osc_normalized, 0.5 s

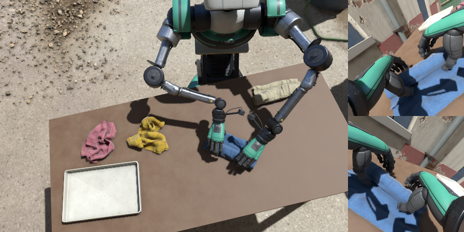R 577 -33 828, 37 9 -93, 90 -27 33, 63, tips 15 8 125, 21 86 125, 4 86 125, -13 87 121, -28 88 109. L 626 55 828, 14 -35 -93, -75 57 -33, 65, tips 15 -8 124, 21 -87 125, 4 -88 125, -13 -88 122, -27 -87 109. Base. Camera 1014 -164 2154, -42 -7 -91, 0 100 -7

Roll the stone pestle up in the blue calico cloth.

[0.001, -0.002, -0.011, 0.032, 0.049, 0.000, 0.58, 0.001, 0.104, 0.001, 0.000, -0.131, 0.001, 0.000, -0.129, 0.001, 0.004, -0.132, 0.000, 0.001, -0.135, 0.001, 0.001, -0.002, -0.018, 0.035, 0.052, 0.000, 0.51, -0.001, -0.107, 0.000, 0.000, 0.124, 0.001, 0.000, 0.123, 0.001, 0.000, 0.134, 0.001, -0.003, 0.132, 0.001, 0.000, 0.000, 0.000]
